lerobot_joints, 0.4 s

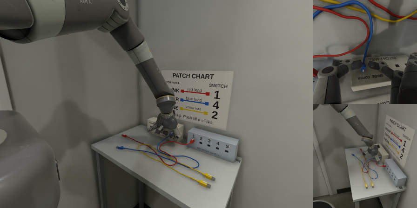R joints -28 63 -21 86 -93 -23 41, 764 194 48, 42 19 -89, -8 98 18, 14, tips 0 -19 158, 30 123 159, 0 18 160, -30 122 159. Torso joints 912. Camera 126 -241 421, 75 62 -23, 64 -77 1
{"j1.pos": -28.3, "j2.pos": 63.4, "j3.pos": -21.2, "j4.pos": 86.0, "j5.pos": -93.0, "j6.pos": -22.9, "j7.pos": 41.0, "grip.pos": 9, "thumb_x.pos": 0.0, "thumb_y.pos": -18.8, "thumb_z.pos": 158.0, "index_x.pos": 30.3, "index_y.pos": 123.0, "index_z.pos": 158.6, "middle_x.pos": 0.0, "middle_y.pos": 18.4, "middle_z.pos": 160.2, "ring_x.pos": -30.3, "ring_y.pos": 122.4, "ring_z.pos": 159.1, "t1.pos": 912.3}

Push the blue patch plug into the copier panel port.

{"j1.pos": -29.2, "j2.pos": 59.8, "j3.pos": -21.7, "j4.pos": 89.0, "j5.pos": -93.8, "j6.pos": -23.6, "j7.pos": 40.5, "grip.pos": 17, "thumb_x.pos": 0.0, "thumb_y.pos": -26.2, "thumb_z.pos": 158.3, "index_x.pos": 30.3, "index_y.pos": 125.1, "index_z.pos": 156.6, "middle_x.pos": 0.0, "middle_y.pos": 22.3, "middle_z.pos": 160.2, "ring_x.pos": -30.3, "ring_y.pos": 126.0, "ring_z.pos": 155.6, "t1.pos": 912.3}
